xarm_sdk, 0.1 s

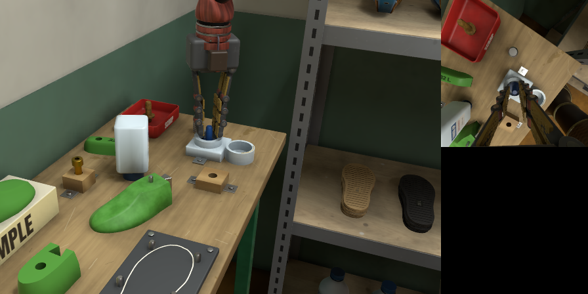R 570 -364 61, 0 0 -100, -98 -20 0, 22. Camera 633 477 465, -9 -88 -47, -100 7 6
arm.set_servo_cartesian([570.2, -364.1, 61.1, 179.9, -0.1, -78.7])
arm.set_gripper_position(143)

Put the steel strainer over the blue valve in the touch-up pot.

arm.set_servo_cartesian([570.1, -363.8, 61.2, 179.9, -0.2, -78.7])
arm.set_gripper_position(194)
